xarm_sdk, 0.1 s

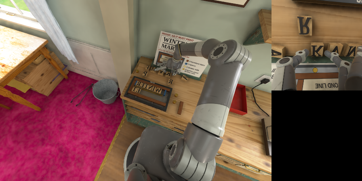R 724 128 54, 8 5 -100, 2 100 6, 50, tips 0 -38 176, 30 124 157, 0 36 178, -30 120 161. Base. Camera 3 180 877, 46 17 -87, 35 -94 0
arm.set_servo_cartesian([723.8, 127.9, 53.8, 176.8, 4.7, 178.3])
arm.set_gripper_position(281)
arm.move_thumb(0.0, -37.6, 176.0)
arm.move_index(30.3, 124.3, 157.4)
arm.move_middle(0.0, 36.0, 177.9)
arm.move_ring(-30.3, 119.9, 161.2)
base.move(0.0, 0.0, 0.0)

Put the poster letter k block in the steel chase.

arm.set_servo_cartesian([723.6, 128.9, 44.6, 176.7, 4.9, 178.4])
arm.set_gripper_position(285)
arm.move_thumb(0.0, -38.4, 176.0)
arm.move_index(30.3, 124.0, 157.9)
arm.move_middle(0.0, 36.1, 177.8)
arm.move_ring(-30.3, 124.5, 156.7)
